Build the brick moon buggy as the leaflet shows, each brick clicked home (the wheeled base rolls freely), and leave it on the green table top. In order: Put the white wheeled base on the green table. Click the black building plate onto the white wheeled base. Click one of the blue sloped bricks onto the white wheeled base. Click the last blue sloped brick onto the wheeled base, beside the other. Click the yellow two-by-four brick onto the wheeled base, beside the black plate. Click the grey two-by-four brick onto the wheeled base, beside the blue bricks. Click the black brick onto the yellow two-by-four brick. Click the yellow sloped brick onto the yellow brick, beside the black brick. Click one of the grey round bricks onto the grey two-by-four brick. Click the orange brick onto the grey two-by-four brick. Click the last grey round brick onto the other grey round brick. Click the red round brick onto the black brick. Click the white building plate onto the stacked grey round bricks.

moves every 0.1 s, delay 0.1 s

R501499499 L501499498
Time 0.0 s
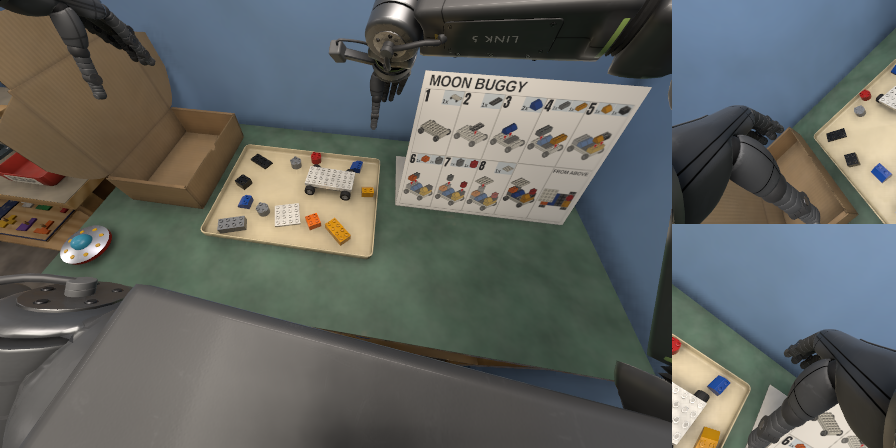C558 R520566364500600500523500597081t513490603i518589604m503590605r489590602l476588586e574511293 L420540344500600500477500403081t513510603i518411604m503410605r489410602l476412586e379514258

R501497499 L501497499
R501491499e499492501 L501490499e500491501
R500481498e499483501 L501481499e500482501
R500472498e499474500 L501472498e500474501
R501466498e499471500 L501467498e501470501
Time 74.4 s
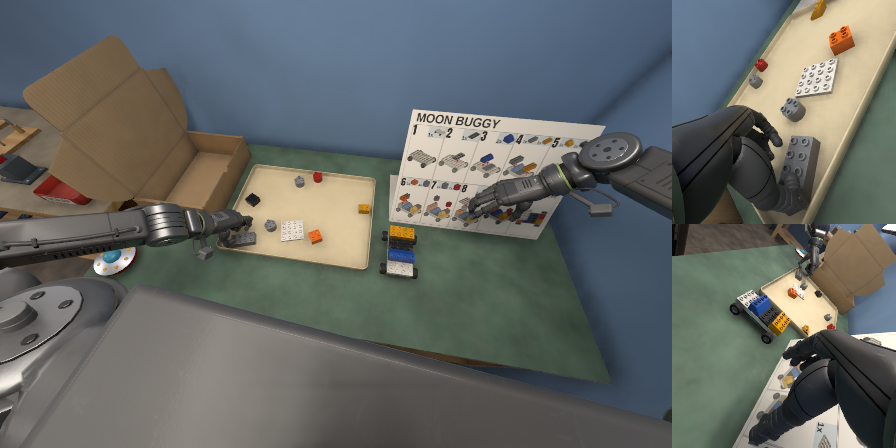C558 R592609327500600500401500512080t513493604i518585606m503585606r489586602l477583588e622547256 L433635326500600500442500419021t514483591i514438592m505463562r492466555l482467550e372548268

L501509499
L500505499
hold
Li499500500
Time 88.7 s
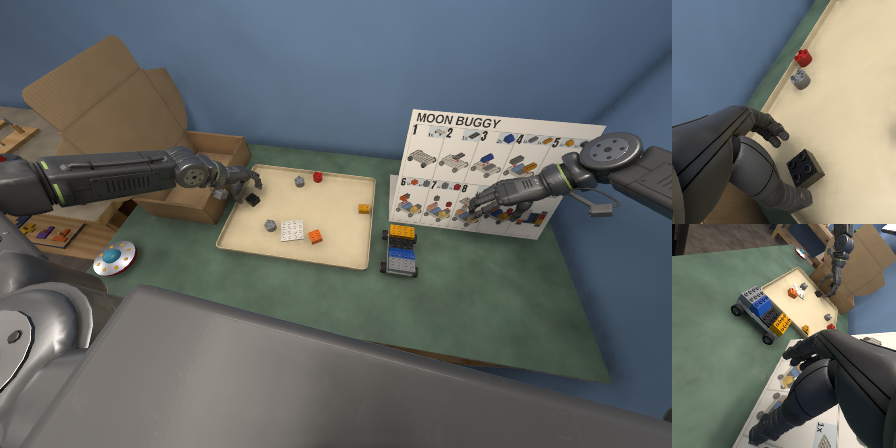C558 R592609326500600500401500512080t513493604i518585606m503585606r489586602l477583588e622547255 L433630361500600500442500418058t513496604i520425605m505426605r492466556l482467550e380550290

L500509499i500505500m500505500
L500513499t500494500i500505500m500505500
L500514499t500495500i500505500m500505500
L500512499t500495500i500505500m500505500
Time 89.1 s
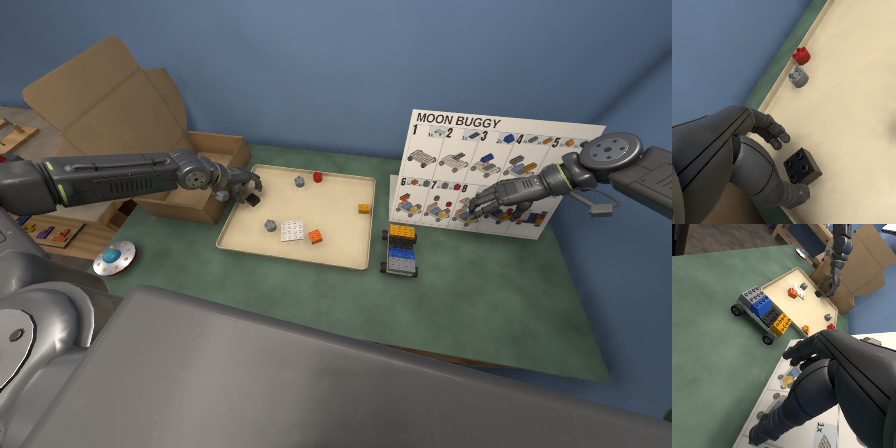C558 R592609326500600500401500512080t513493604i518585606m503585606r489586602l477583588e622547255 L433633361500600500442500418047t513490604i520431605m505431605r492466556l482467550e381550291

L500509499i500505500m500505500
Lt500496500i500505500m500505500
Lt500496500i500505500m500505500
Lt500496500i500505500m500505500
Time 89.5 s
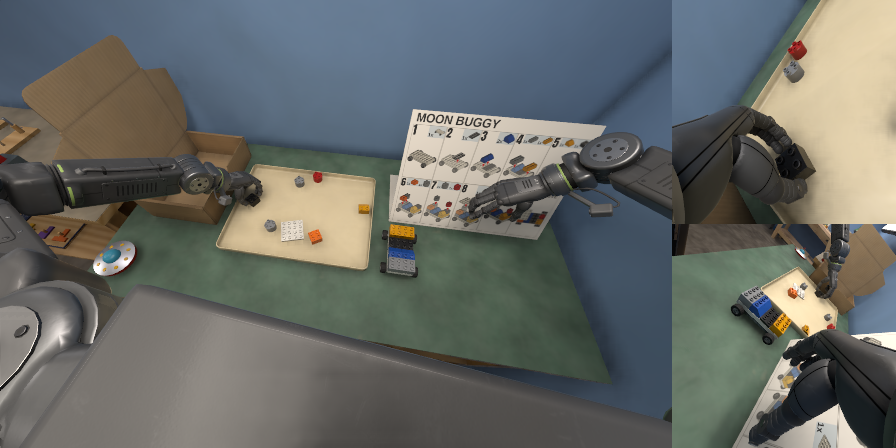C558 R592609326500600500401500512080t513493604i518585606m503585606r489586602l477583588e622547255 L433636361500600500442500418036t513485604i520437605m505437605r492466556l482467550e382551292

Lt500497500i500505500m500505500
Lt500497500i500505500m500505500
Lt500501500i500505500m501500500
Lt501491499i500504499m500503499r500500499l501500499
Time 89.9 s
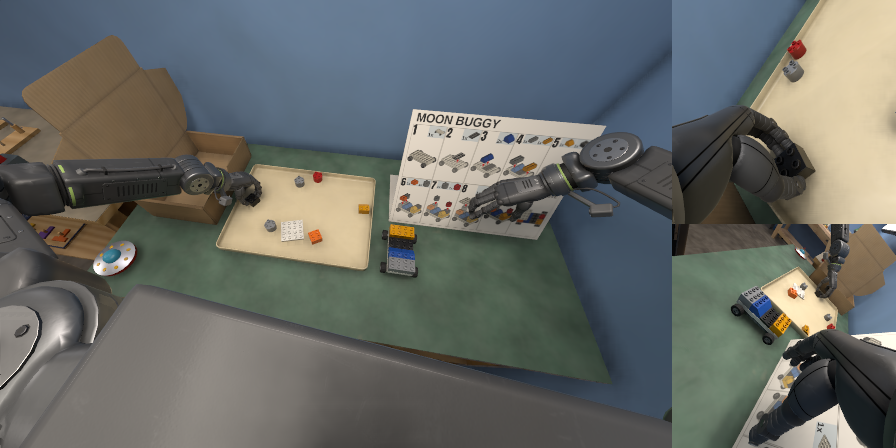C558 R592609326500600500401500512080t513493604i518585606m503585606r489586602l477583588e622547255 L433636361500600500442500418029t513484604i520442606m505442605r492466556l482467550e382551292

Lt502480495i499507498m500508497r500500497l501500498
Lt503472491i499511496m499512495
Ll501500498
Lt502474492i498515496m500514495r500500498l500500498
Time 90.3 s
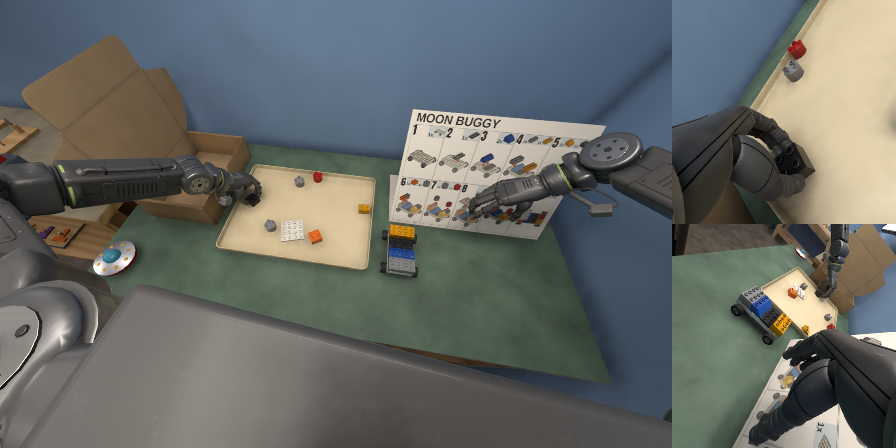C558 R592609326500600500401500512080t513493604i518585606m503585606r489586602l477583588e622547255 L433636361500600500442500418026t513481604i520442605m505442605r492466553l483467548e382551292

Lm500514495r500500498
L501498499500501500500r500500498l500500498
L505494497500502500500
L511489496500504500500t502473491i499514496m499513495r500500498l501499498
